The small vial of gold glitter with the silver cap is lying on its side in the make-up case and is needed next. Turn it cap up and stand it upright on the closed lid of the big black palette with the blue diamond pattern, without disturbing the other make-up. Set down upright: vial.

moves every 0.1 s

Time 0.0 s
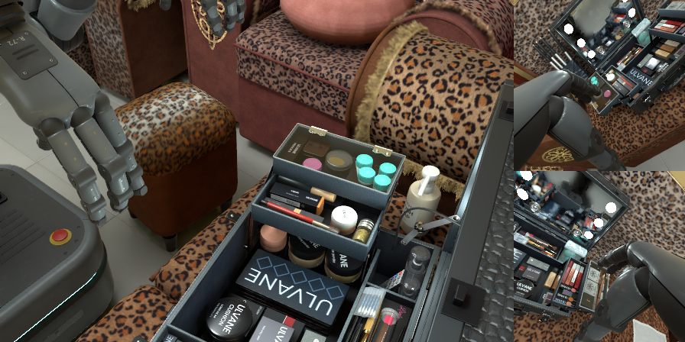C542 R458589348500600499579500438096t517487622i529606624m506607625r482607621e358540326 L474596443500600499421500562096t517513622i529394623m506393625r482393621e407619472

hold
Lm500502500
Lm500519499r501511501
Lm500544486r504542495
Li500501500m500555464r505563468
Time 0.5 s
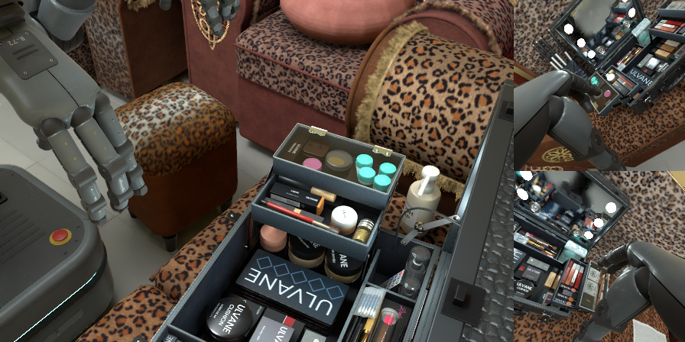C542 R458589348500600499579500438096t517487622i529606624m506607625r482607621e358540326 L475596443500600499421500562086t517513622i529394624m506427617r485423620e407619472

Lm500541458r504551450
Lm500518469r501524457
hold
Lm500502494r500501493
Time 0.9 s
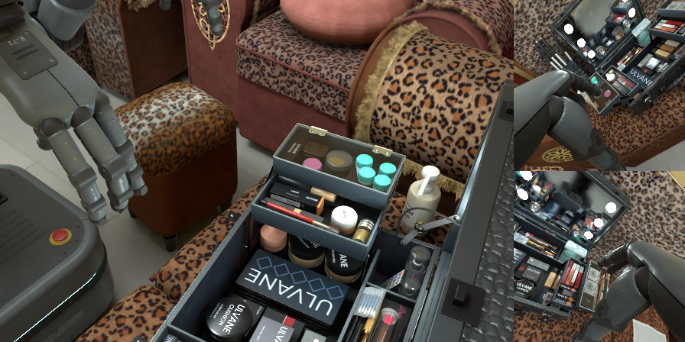C542 R458589348500600499579500438096t517487622i529606624m506607625r482607621e358540326 L475596443500600499421500562071t517513622i529395624m506456579r487461571e407619472

Li500501501m500500496r500499495
R498499497 L503500497500498500500t500495501i499505501e502500504
R496498492 L507501492499494500500e505500510
R494497489 L512502485499490499500t500496501m500500499e510499515
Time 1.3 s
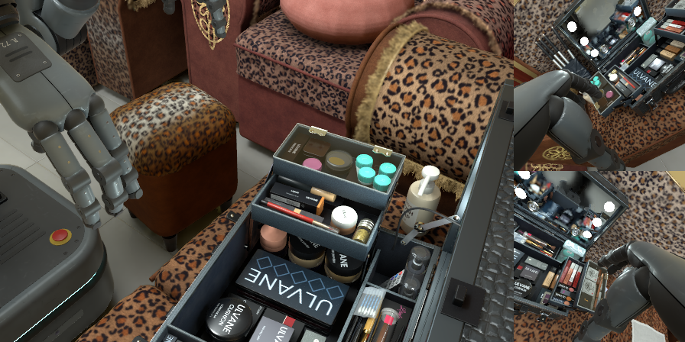C542 R457588346500600499579500438096t517487622i529606624m506607625r482607621e356540325 L477596440500600498418501557064t517508623i528400625m506456575r487460567e409619474

R494497488 L518503479499486499500t500498501e515498516
R494497488 L521504476498483499500e519495515
R494497487 L521504476498483499500e522494512
R494497488 L521504476498483499500e520493503
